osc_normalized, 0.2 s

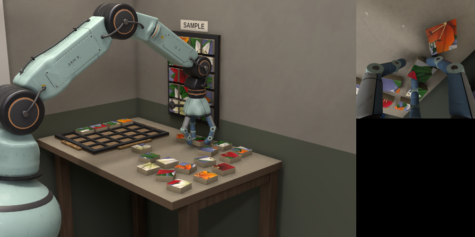R 582 -31 26, 0 0 -100, 100 0 0, 52, tips 0 -32 146, 31 16 146, -31 15 147. Base. Camera -568 -1231 542, 64 72 -26, 75 -67 -1

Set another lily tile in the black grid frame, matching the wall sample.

[-0.043, 0.064, 0.165, 0.018, 0.008, 0.083, 0.48, 0.000, 0.000, 0.000, 0.000, 0.000, 0.000, 0.000, 0.000, 0.000, 0.000, 0.000, 0.000]
